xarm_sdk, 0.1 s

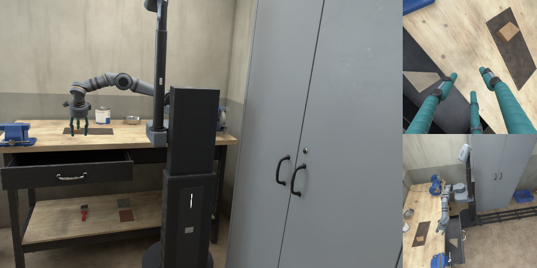R 374 550 68, 42 4 -91, 90 11 42, 65. Base. Camera -1421 465 558, 90 -35 -26, -34 -94 8
arm.set_servo_cartesian([374.3, 550.0, 68.3, 154.9, 0.3, 96.6])
arm.set_gripper_position(435)
base.move(0.0, 0.0, 0.0)

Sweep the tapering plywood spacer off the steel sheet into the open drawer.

arm.set_servo_cartesian([386.5, 550.4, 115.9, 155.0, 0.4, 96.5])
arm.set_gripper_position(672)
base.move(-0.2, 0.0, 0.0)
